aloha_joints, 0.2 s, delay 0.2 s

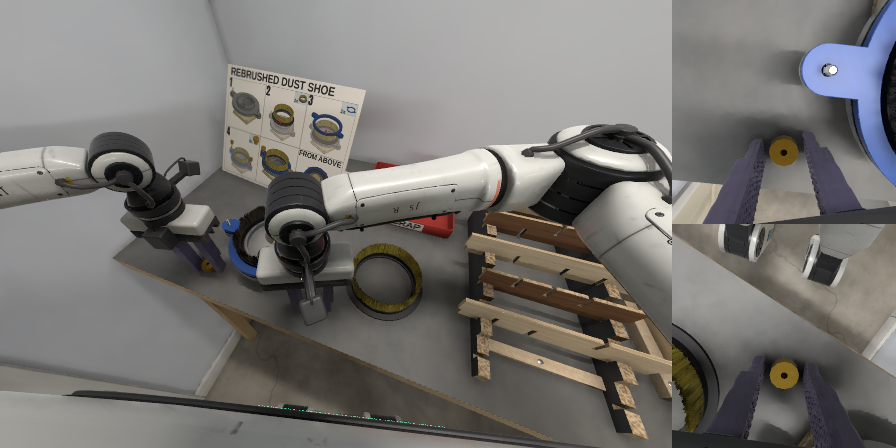R joints 90 2 -95 106 -91 86 -86, 308 63 19, 0 0 -100, -16 99 0, 40. L joints 100 70 -106 122 -91 82 51, 374 305 18, 0 0 -100, 0 -100 0, 40. Torso joints 339. Base. Head 5 49. Camera 148 7 445, 65 6 -76, 9 -100 0
[1.739, 1.220, -1.857, 2.126, -1.587, 1.432, 0.895, 0.31, 1.568, 0.036, -1.650, 1.846, -1.593, 1.495, -1.494, 0.31, 0.339, 0.000, 0.000, 0.000, 0.089, 0.856]

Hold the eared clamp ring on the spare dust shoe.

[1.802, 1.223, -1.846, 2.132, -1.533, 1.481, 0.653, 0.34, 1.606, 0.039, -1.602, 1.852, -1.544, 1.531, -1.280, 0.28, 0.340, 0.000, 0.000, 0.000, 0.087, 0.856]
